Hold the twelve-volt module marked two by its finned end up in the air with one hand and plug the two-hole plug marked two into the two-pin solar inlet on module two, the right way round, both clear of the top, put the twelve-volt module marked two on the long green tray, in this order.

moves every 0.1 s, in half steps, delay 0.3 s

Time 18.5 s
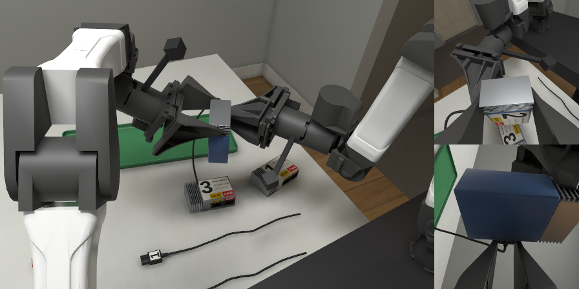C543 R504617390410499543493401484021 L507604374588547506497519402060

R500498498500500500500 L502486500504500494500
hold
R502498502
hold
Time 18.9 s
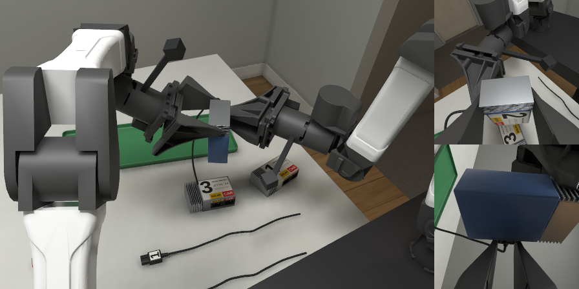C543 R504617390410499543493401484021 L507604375588547507497519402060

R500498502500500500513
R500498502
hold
hold
hold
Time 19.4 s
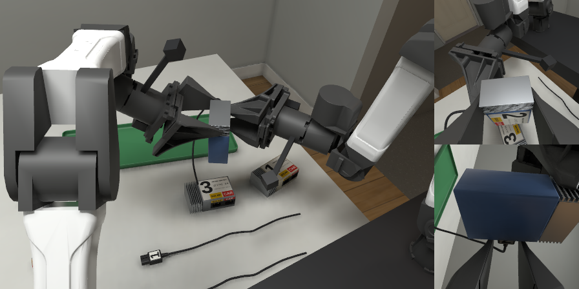C543 R504617390409500543493402484034 L507604375588547507497520402060

R504498502
R508498501
R516500501498500500500
R522500502498500498500 L502488500
R526498504496502494500 L502496504506502498500
R529498508495502490500 L501506508512504505500
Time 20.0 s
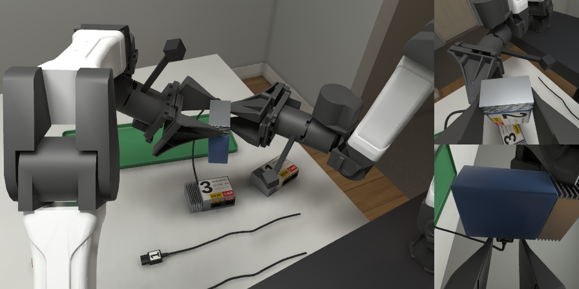C543 R505617391410499543493402484034 L507604375588547507497520402060

R531502510493504484500 L493524515523508514500
R533504512491504481500 L490542523532514524500
R535504514488506479500 L482562531540518533500
R535504514488506475500 L475572540545520541500
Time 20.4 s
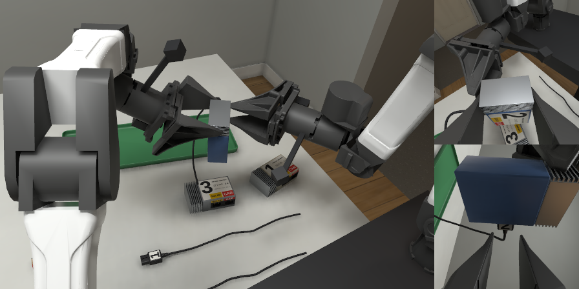C543 R510617392410504544489402487034 L507606376587549508495524403060

R537504513486508473500 L467578544549522547500
R541504513486508471500 L463576549550524549500
R545504513486508471500 L460572555548526549500
R547502513486508469500 L454568561544526551500
